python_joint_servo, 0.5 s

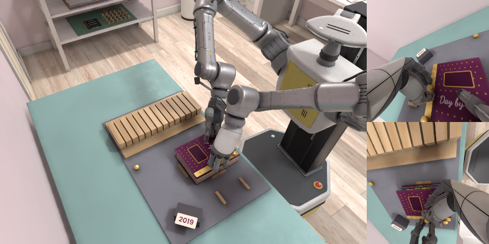R joints 126 54 -115 114 -83 23 35, 578 28 85, 62 76 -18, -12 -14 -98, 0, tips 17 39 134, 17 63 135, 7 47 80, -11 43 71. L joints 135 49 -120 124 90 -71 131, 593 124 69, 0 -2 -100, -78 -63 1, 26, tips 15 -30 134, 26 -71 135, 7 -72 135, -11 -43 71. Torso joints 421. Base. Camera 935 540 853, -30 -59 -75, -89 45 1
right.servo_j([2.191, 0.948, -2.000, 1.983, -1.453, 0.401, 0.609])
right.gripper.move(0.000)
right.move_thumb(0.017, 0.039, 0.134)
right.move_index(0.017, 0.063, 0.135)
right.move_middle(0.007, 0.047, 0.080)
right.move_ring(-0.011, 0.043, 0.071)
left.servo_j([2.354, 0.859, -2.103, 2.173, 1.566, -1.233, 2.281])
left.gripper.move(0.026)
left.move_thumb(0.015, -0.030, 0.134)
left.move_index(0.026, -0.071, 0.135)
left.move_middle(0.007, -0.072, 0.135)
left.move_ring(-0.011, -0.043, 0.071)
torso.move(0.421)
base.move(0.000, 0.000, 0.000)

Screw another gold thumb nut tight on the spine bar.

right.servo_j([2.195, 0.946, -2.007, 1.987, -1.478, 0.390, 0.633])
right.gripper.move(0.001)
right.move_thumb(0.016, 0.039, 0.134)
right.move_middle(0.007, 0.050, 0.083)
left.servo_j([2.345, 0.560, -2.140, 1.694, 2.266, -1.599, 2.841])
left.move_ring(-0.011, -0.044, 0.071)
torso.move(0.420)
